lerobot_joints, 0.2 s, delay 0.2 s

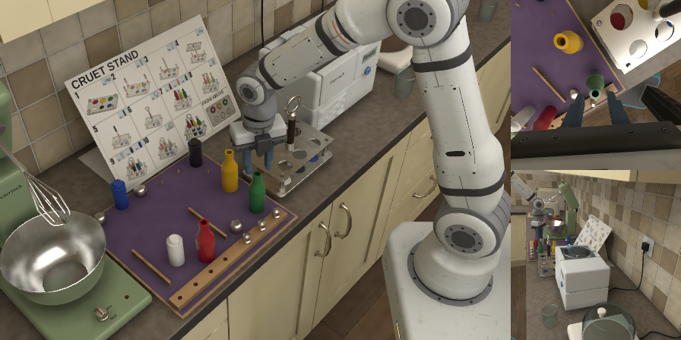R joints 31 20 117 -1 43 41, 444 -230 152, -1 0 -100, -95 -32 1, 35. Torso joints 580. Base. Camera 449 650 1011, 0 -71 -70, -100 -1 1
{"j1.pos": 30.7, "j2.pos": 19.8, "j3.pos": 117.4, "j4.pos": -0.5, "j5.pos": 43.4, "j6.pos": 41.1, "grip.pos": 32, "t1.pos": 580.0, "forward.pos": 0.0, "left.pos": 0.0, "turn_left.pos": 0.0}

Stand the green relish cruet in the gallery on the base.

{"j1.pos": 30.8, "j2.pos": 22.2, "j3.pos": 118.8, "j4.pos": -0.2, "j5.pos": 39.2, "j6.pos": 41.2, "grip.pos": 32, "t1.pos": 580.0, "forward.pos": 0.1, "left.pos": 0.0, "turn_left.pos": 0.0}
